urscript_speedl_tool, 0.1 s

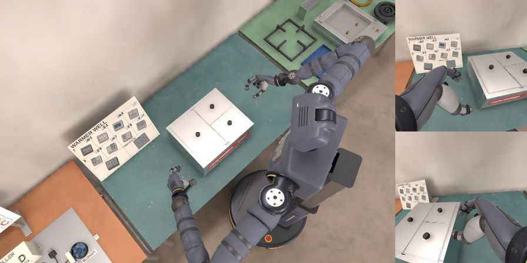R 201 1453 819, -62 64 -45, -59 0 81, 41, tips 15 19 124, 24 75 125, 6 75 125, -10 40 66, -22 39 59. L -128 1454 386, 38 82 43, 74 0 -67, 70, tips 15 -4 124, 24 -90 125, 6 -89 125, -10 -40 66, -21 -39 59. Base. Camera 1737, -5 92 38, 100 5 0

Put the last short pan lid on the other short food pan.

speedl(in_tool([0.000, 0.000, 0.000, 0.00, 0.00, 0.00]), a=5) # right
rq_move(146) # right
set_thumb([0.000, 0.000, 0.000]) # right
set_index([0.000, 0.000, 0.000]) # right
set_middle([0.000, 0.000, 0.000]) # right
set_ring([0.000, 0.000, 0.000]) # right
set_little([0.000, 0.000, 0.000]) # right
speedl(in_tool([-0.002, 0.005, -0.002, 0.00, 0.00, 0.00]), a=5) # left
rq_move(69) # left
set_thumb([0.000, 0.000, 0.000]) # left
set_index([0.000, 0.000, 0.000]) # left
set_middle([0.000, 0.000, 0.000]) # left
set_ring([0.000, 0.000, 0.000]) # left
set_little([0.000, 0.000, 0.000]) # left
set_base([0.000, 0.000, 0.00])
